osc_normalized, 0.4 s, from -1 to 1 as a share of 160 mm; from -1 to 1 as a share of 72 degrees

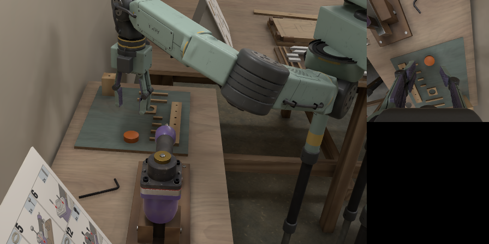R 659 -178 127, 0 0 -100, 78 -62 -1, 56. Camera 898 758 666, -32 -79 -52, -94 34 6

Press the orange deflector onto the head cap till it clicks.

[-0.003, -0.061, -0.311, 0.000, 0.000, 0.000, 0.06]
